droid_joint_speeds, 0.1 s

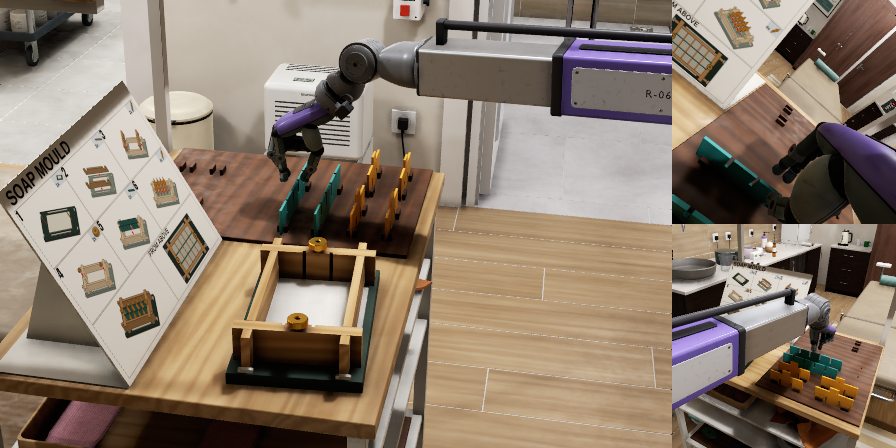R joints 30 86 192 9 -50 -15, 745 -351 74, 0 0 -100, 95 -31 0, 18, tips 15 31 122, 24 64 123, 6 64 123, -8 31 78, -18 32 70. Torso joints 699. Base. Camera 880 1364 851, -11 -89 -45, -99 11 1

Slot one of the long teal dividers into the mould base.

[0.00, -0.09, 0.005, 0.01, 0.09, -0.02, 0.81, 0.000, 0.000, 0.000, 0.000, 0.000, 0.000, 0.000, 0.000, 0.000, 0.000, 0.000, 0.000, 0.000, 0.000, 0.000, 0.000, 0.000, 0.000, 0.00]
